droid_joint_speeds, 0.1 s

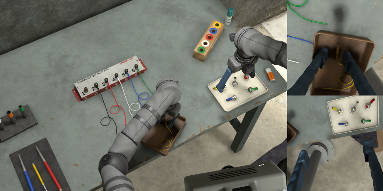R joints 91 68 -81 110 137 -124 86, 470 -369 234, 0 0 -100, 0 -100 0, 124. L joints 62 -5 -71 69 97 -121 50, 523 -110 28, 0 0 -100, -84 -55 -1, 33. Camera -113 305 1624, 43 -21 -88, -45 -89 0

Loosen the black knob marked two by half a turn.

[0.00, 0.00, 0.00, 0.00, 0.00, 0.00, 0.00, 0.00, 0.04, 0.01, 0.00, 0.04, 0.08, -0.06, 0.06, 0.73]
